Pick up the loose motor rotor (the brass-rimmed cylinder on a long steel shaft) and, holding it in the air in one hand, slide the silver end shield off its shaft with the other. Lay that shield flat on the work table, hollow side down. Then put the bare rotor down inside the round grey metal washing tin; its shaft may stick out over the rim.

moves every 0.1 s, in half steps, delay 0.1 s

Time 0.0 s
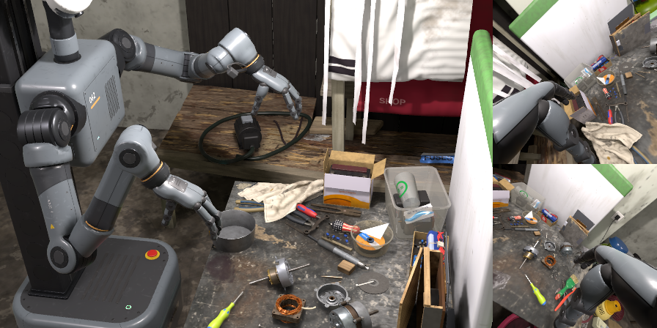C534 R459735546499600500598501482096t517487622i529606624m506607625r482607621e386760554 L509734666499600501402499518096t517513622i529394623m506393625r482393621e444731738

hold
Rm500498500
Rm500481499r501490501
Rm500456486r504458495
Ri500499500m500444464r505436468
Rm500456457r504446448
Rm500479467r501474452
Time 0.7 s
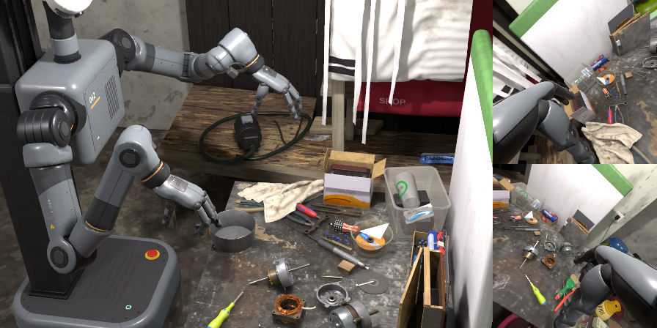C534 R459735546499600500598501482076t517487622i529605624m506555602r487553606e386760554 L509734666499600501402499518096t517513622i529394623m506393625r482393621e444731738

hold
Rm500498493r500500492
Rm500500495r500500497
hold
Lr501511502
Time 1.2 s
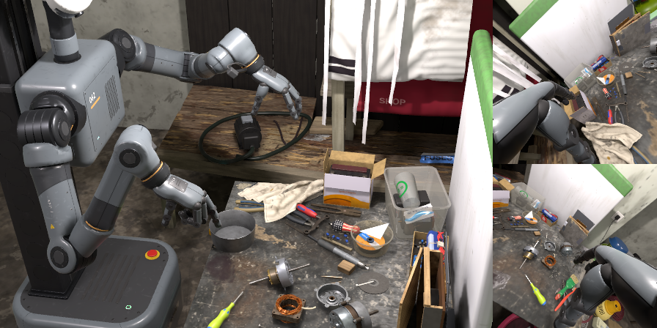C534 R459735546499600500598501482071t517487622i529605624m506543576r487540567e386760554 L509734666499600501402499518096t517513622i529394623m506393625r482393621e444731738

Lr504542495
Lr505564468
Lr504554450
Lr501527455
hold
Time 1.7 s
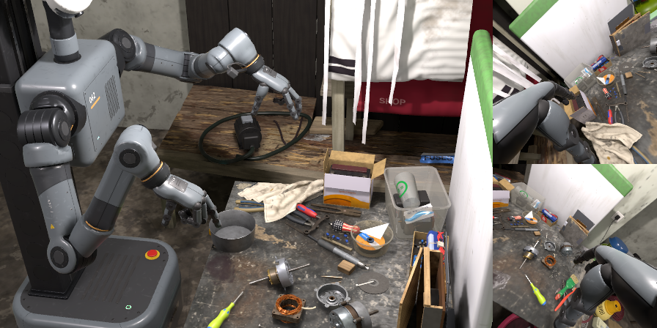C534 R459735546499600500598501482071t517487622i529605624m506544575r487540566e386760554 L509734666499600501402499518096t517513622i529394623m506393625r487459584e444731738

Lr500501492
Ri500499501 Lr500500495
R503504503500504500500t500506502i499490502 Lr500499496
R509512506502510499500t500511502
R518524512505518497500t500512502i499493501
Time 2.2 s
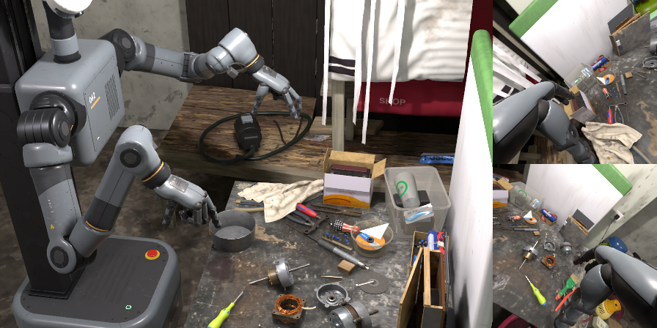C534 R460735546500600501598500480066t517489623i528600625m506544575r487540566e386760554 L509734666499600501402499518096t517513622i529394623m506393625r487460567e444731738

R524536518505526495500t500506500i500497499
R530544521505532495500t500503499i500497499
R533546524507534496500t500502500i500496500
R533548526507534496500t500505501i500495501
R533548524508536494500t500514501i499486501m500500497r500500498
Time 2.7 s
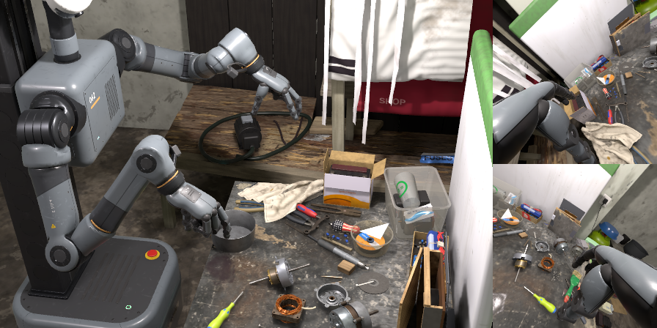C534 R468746552504600506589499454052t517500624i528592625m506544575r487540566e383763560 L509734666499600501402499518096t517513622i529394623m506393625r487460567e444731738

R533548524508536494500t500501500i500499500m500500501r500500501
R533548526508536494500i500503499m500500501r500500501
R533548526507534496500r500500501
R533548526507534496500
R535546527508536494500i500501500e508504518
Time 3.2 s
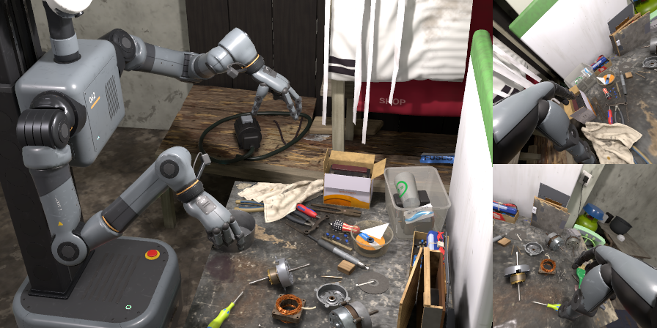C534 R477759559512599511569500427048t517502624i528590625m506544575r487540567e382766569 L509734666499600501402499518096t517513622i529394623m506393625r487460567e444731738

R535546525508536494500e510500502
R533548524508536494500e515498497
R533548526507536496500e518498500
R533548526507534496500e524496502
R535548527508534494500e526496504
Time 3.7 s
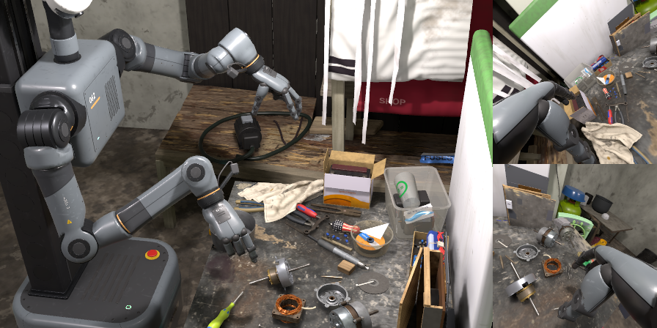C534 R486772567521597512540503408049t517502624i528591625m506544575r487540567e386766571 L509734666499600501402499518096t517513622i529394623m506393625r487460567e444731738

R535548527508536494500e530494505
R533546526510536494500e535492500
R531544526508534494500e538490495
R531544524507532496500e539488493
R526536519507528496500e536486496
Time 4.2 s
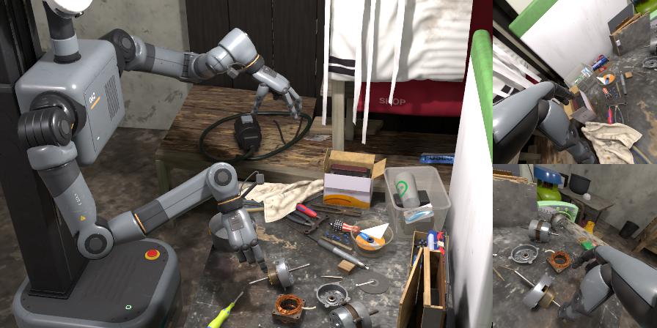C534 R496785574529595511508508401049t517502624i528591625m506544575r487540567e395764572 L509734666499600501402499518096t517513622i529394623m506393625r487460567e444731738

R517524514505520497500e525490500
R510514511502510499500e514496501
R503506503502504499500
R500500500
R500498500500500500500
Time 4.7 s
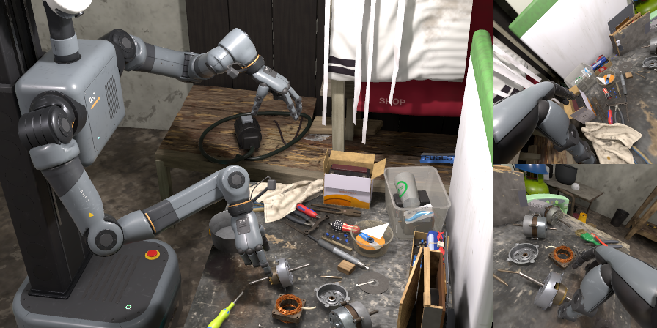C534 R499790577533594510495512401049t517502624i528591625m506544575r487540567e401762572 L509734666499600501402499518096t517513622i529394623m506393625r487460567e444731738

Rt500499500i500499500
R502508500t500503500i500495500
R505520503500500502500
R509530504i500495500
R513536507t500503500i500495500e509496498
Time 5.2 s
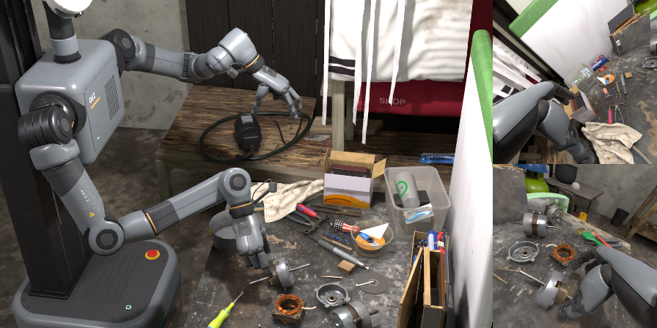C534 R500793577532594509495511401045t517504624i527587625m506544575r487540567e401762572 L509734666499600501402499518096t517513622i529394623m506393625r487460567e444731738

R513538505t500503500i500495500e511492486
R512536503i500495500e511492486
R510532502t500503500i500495500e509496496
R508528502i500495500
R506518501t500502500i500495500
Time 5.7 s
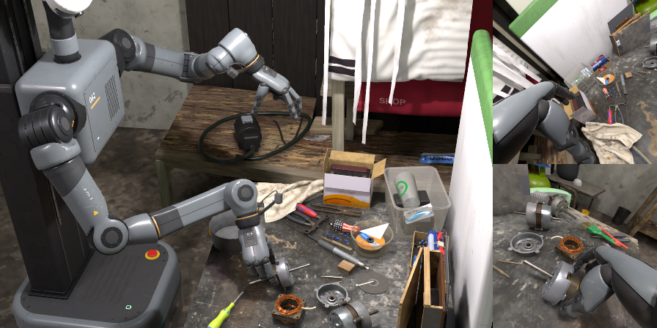C534 R503803578532594509495511401038t517507624i527580625m506544575r487540567e404761571 L509734666499600501402499518096t517513622i529394623m506393625r487460567e444731738

Rt500502500i500495500
Rt500503500i500495500
Ri500495500
Rt500504500i500501500
Rt499504500i500501500
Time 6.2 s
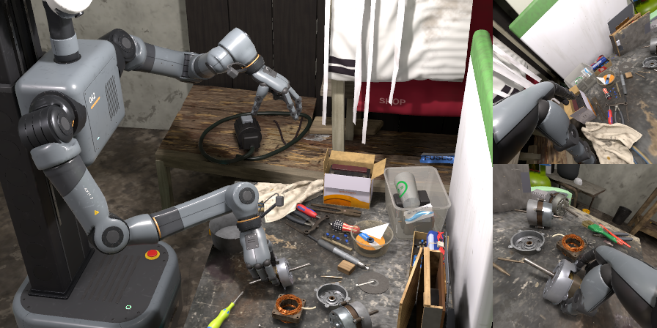C534 R504804579532594509495511401031t517511624i526573625m506544575r487540567e404761571 L509734666499600501402499518096t517513622i529394623m506393625r487460567e444731738

Rt499505500
Rt500505500
Rt500505500
Rt500505500
Rt500501500i500499500
R500500500t501517497i498482496m500500498r500500498
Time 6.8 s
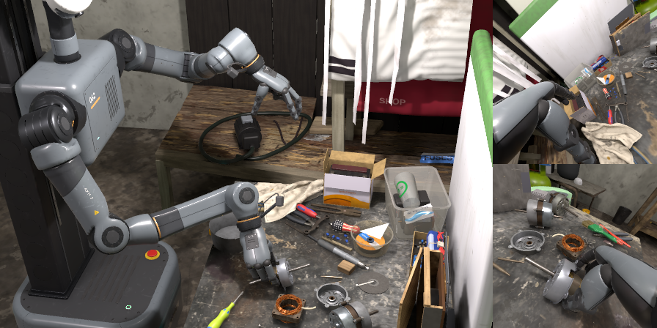C534 R504804579532594509495511401026t517517624i526575625m506544575r487540567e404761571 L509734666499600501402499518096t517513622i529394623m506393625r487460567e444731738

Rt503532491i497468489m500500497r500500497
R500492500t505542484i497460482 L499502494498500501500
R500476500i497462483m500500497r500500497 L500506484494500507500
R500458502t508542484i496460481m500500497r500500497 L502512467491500512500
R497446503500498498500m500500497 L503518453486500517500
